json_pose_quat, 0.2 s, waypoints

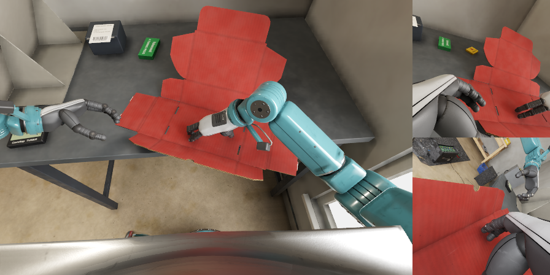R 425 -31 864, 26 1 -97, 0 100 1, 96, tips 14 -11 123, 24 109 123, 4 104 125. L 415 238 947, -30 -85 -44, -95 22 22, 55, tips 15 -12 124, 21 -82 126, 4 -82 125. Base. Camera 126 -2 1368, 50 -2 -86, -4 -100 0
{"right": {"position": [0.425, -0.031, 0.864], "rotation": [0.129, 0.001, 0.992, 0.004], "gripper": 0.096, "thumb": [0.014, -0.011, 0.123], "index": [0.024, 0.109, 0.123], "middle": [0.004, 0.104, 0.125]}, "left": {"position": [0.415, 0.238, 0.947], "rotation": [0.467, 0.571, -0.627, 0.250], "gripper": 0.055, "thumb": [0.015, -0.012, 0.124], "index": [0.021, -0.082, 0.126], "middle": [0.004, -0.082, 0.125]}, "base": [0.000, 0.000, 0.000]}

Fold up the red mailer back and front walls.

{"right": {"position": [0.424, -0.035, 0.848], "rotation": [0.122, -0.001, 0.993, 0.005], "gripper": 0.088, "thumb": [0.021, -0.007, 0.123], "index": [0.025, 0.105, 0.124], "middle": [0.005, 0.103, 0.126]}, "left": {"position": [0.456, 0.225, 0.945], "rotation": [0.453, 0.634, -0.582, 0.233], "gripper": 0.060, "thumb": [0.015, -0.009, 0.124], "index": [0.021, -0.085, 0.126], "middle": [0.004, -0.085, 0.125]}}
